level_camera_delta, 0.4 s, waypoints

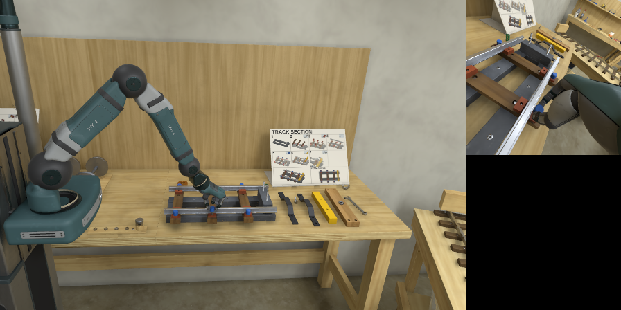R -56 687 1160, -15 95 26, 99 13 10, 6, tips 15 33 124, 15 62 125, 7 45 63. Base. Camera 781, 1 37 93, 100 -4 0

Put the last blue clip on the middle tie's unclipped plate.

R500507500500500500494t501510497i501489497m500500500 B500500500
